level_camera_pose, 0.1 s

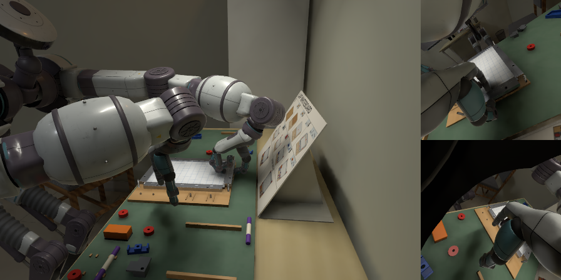R -129 366 652, 2 100 0, -43 1 90, 65, tips 21 0 153, 21 116 156, 8 54 93. L 46 433 847, 0 100 3, 99 1 -15, 12, tips 25 -35 133, 27 -79 136, 8 -56 79. Base. Camera 1242, -1 34 94, 100 4 0
R468592413502600500457501590065t500500500i500500500m500500500 L511608462500600503599501485012t500500500i500500500m500500500 B500500500

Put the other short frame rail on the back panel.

R465593397501600500432501573053t500511500i500494498 L511608462500600503599501485013t500502500i500499500m500501501
